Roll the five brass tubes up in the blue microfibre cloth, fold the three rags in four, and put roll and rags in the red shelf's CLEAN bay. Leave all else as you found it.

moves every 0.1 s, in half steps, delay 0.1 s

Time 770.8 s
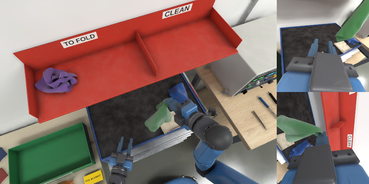C564 R530655314448548571481413545002e575704256 L486703285517524596599500483032e517729173

hold
hold
hold
hold
hold
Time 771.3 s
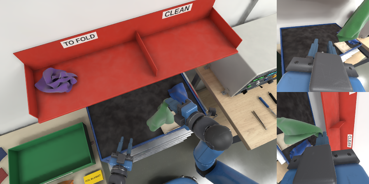C564 R530655314448548571481413545002e575704256 L486703285517524596599500483032e517729173

hold
hold
hold
hold
hold
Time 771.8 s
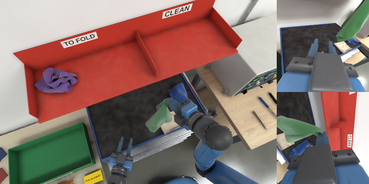C564 R530655314448548571481413545002e575704256 L486703285517524596599500483032e517729173

hold
hold
hold
hold
hold
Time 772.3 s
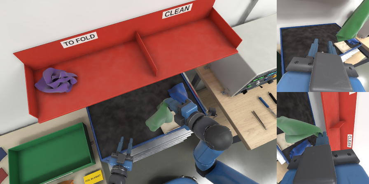C564 R530655314448548571481413545002e575704256 L486703285517524596599500483032e517729173

hold
hold
hold
hold
hold
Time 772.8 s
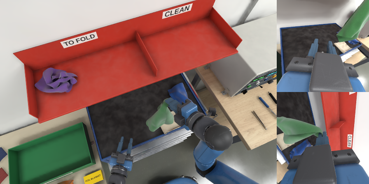C564 R530655314448548571481413545002e575704256 L486703285517524596599500483032e517729173

hold
hold
hold
hold
hold
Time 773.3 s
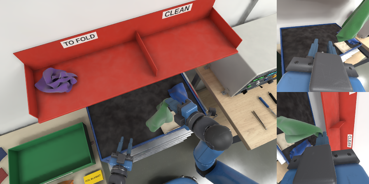C564 R530655314448548571481413545002e575704256 L486703285517524596599500483032e517729173

hold
hold
hold
hold
hold
hold
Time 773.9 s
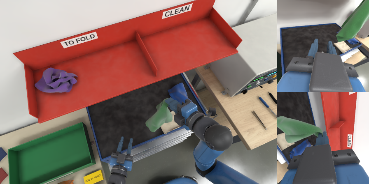C564 R530655314448548571481413545002e575704256 L486703285517524596599500483032e517729173

hold
hold
hold
hold
hold
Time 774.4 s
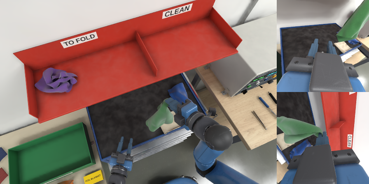C564 R530655314448548571481413545002e575704256 L486703285517524596599500483032e517729173

hold
hold
hold
hold
hold
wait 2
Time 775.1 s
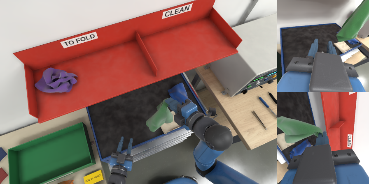C564 R530655314448548571481413545002e575704256 L486703285517524596599500483032e517729173

hold
hold
hold
hold
R496500498 L504500498503496506508
R492498499498502500500 L508500495507494511500
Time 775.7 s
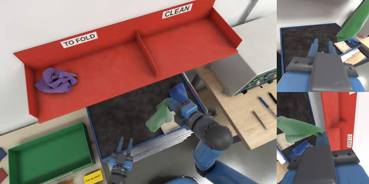C564 R530655314448548571481413545002e575704256 L486703285517524596599500483032e517729173

R490496499 L509500493512492517500
R486496499500504500500 L511498491516490521500
R484496499 L513496491516490523500
R484496499500504500500 L513498491514492523500
R484496499 L511498491514492523500
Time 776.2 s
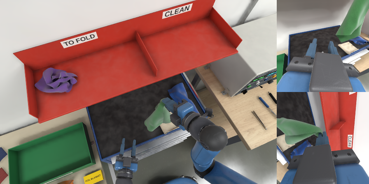C564 R526655314450549572482413546002e572702255 L489703283505515599598518492040e523729164

R484496499500502500500 L509498493514490525500
R484498499500504500500 L512500495514490525500
R484496499 L512500495512490525500
R484496499502504500500 L510498495512490525500
R484496499 L510498495512490525500
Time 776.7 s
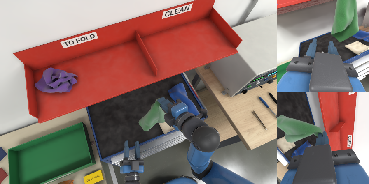C564 R522654314452549573484413547002e569701254 L492702281494502600591541504040e527728154

R484496499500502500500 L510500497510490525500
R486496499500504500500 L510498497510490525500
R486498499 L510498499510490525500
R486498499500502500500 L508500499510490525500
R486498499500504500500 L506498501510490525500
